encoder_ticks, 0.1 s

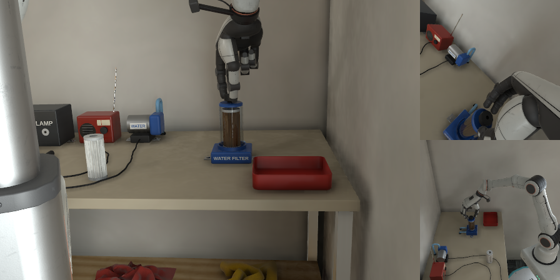R joints 68 22 96 28 56 -97, 401 -515 971, 0 -1 -100, 98 -20 0, 40, tips 21 35 176, 34 98 178, 8 96 177, -14 59 83, -31 58 75. Torso joints 485. Camera -600 -132 1131, 92 -30 -25, -32 -95 -4
2821,2293,3145,2363,2684,943,40,21,35,176,34,98,178,8,96,177,-14,59,83,-31,58,75,485

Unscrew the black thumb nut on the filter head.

2821,2294,3145,2362,2684,945,44,21,34,177,34,99,178,9,98,177,-14,57,91,-31,56,81,485
